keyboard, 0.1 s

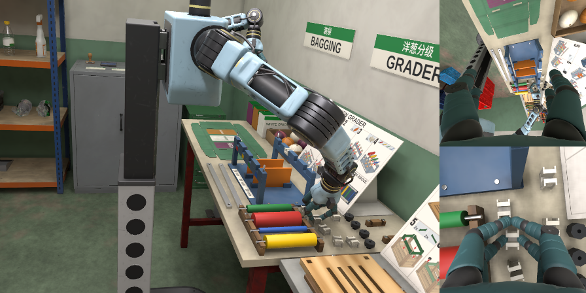R 360 592 1079, -5 90 42, 99 0 12, 0, tips 19 -9 128, 19 5 127, -19 15 130, -19 -16 130. L 149 260 1578, 0 92 -39, 100 0 -1, 112, tips 19 66 131, 19 -66 131, -19 -66 131, -19 66 131. Base. Camera 620, 3 35 94, 100 -10 0

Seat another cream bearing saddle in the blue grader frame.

R> r7 z13 thumb 0 -4 2 index 0 6 2 middle 0 6 3 ring 0 -5 2
